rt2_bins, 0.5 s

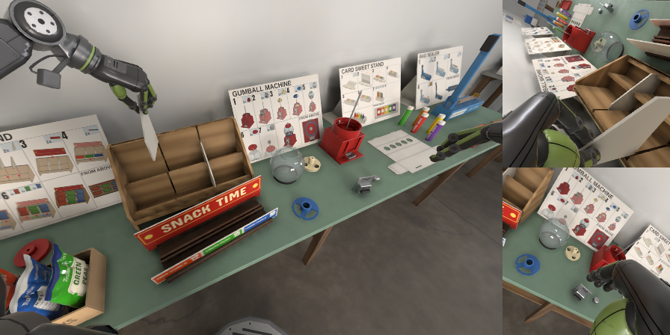R 378 -322 337, 0 1 -100, 89 46 0, 96, tips 15 -12 123, 21 106 124, 4 106 125, -13 107 122, -28 104 102. L 533 378 322, 29 17 -94, -40 92 4, 0, tips 16 -36 125, 22 -50 125, 5 -51 123, -13 -47 122, -28 -49 109. Base. Head 9 45. Camera 102 13 582, 70 11 -71, 16 -99 0

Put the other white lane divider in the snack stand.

0 128 128 128 128 128 128 0 128 128 128 128 128 128 128 128 128 128 128 128 128 128 128 126 125 110 130 127 133 255 128 128 128 128 128 128 128 128 128 128 128 128 128 128 128 128 128 128 128 128
